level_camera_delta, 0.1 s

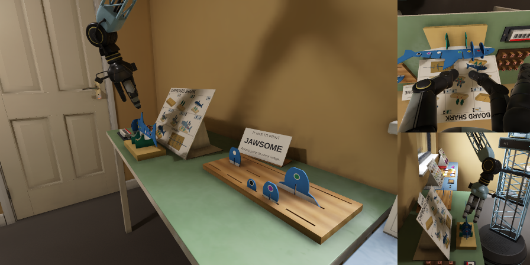R -276 83 857, 28 93 23, -46 -8 88, 21, tips 0 -23 175, 30 121 160, 0 21 178, -30 123 158. Camera 298, -1 25 97, 100 2 0

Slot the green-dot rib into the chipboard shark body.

R544497456499516499501t500500500i500503497m500500500r500502499
